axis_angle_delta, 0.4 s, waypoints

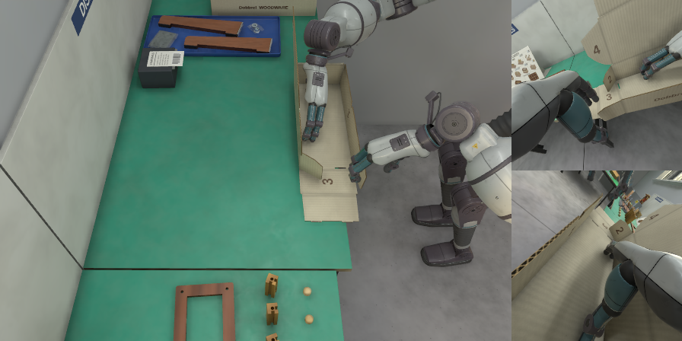R 693 1 796, 21 0 -98, 5 100 1, 119, tips 22 -45 129, 29 160 130, 6 160 131. L 551 277 889, 9 -12 -99, -98 -21 -6, 69, tips 22 -14 153, 30 -102 155, 6 -103 154. Base. Camera 850 945 1790, 0 -59 -80, -100 0 0

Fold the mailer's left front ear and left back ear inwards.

right position: 0.1 0.0 -1.5; rotation: -0.57 0.24 0.78 0.5; thumb: 0.0 0.4 0.3; index: 0.4 -0.4 0.3; middle: 0.0 0.0 0.1
left position: 5.4 0.2 -3.8; rotation: 0.01 0.24 0.97 2.2; gripper: 6.9; thumb: 0.0 0.0 0.0; index: 0.0 0.0 0.0; middle: 0.0 0.0 0.0
base: 0.0 0.0 0.0
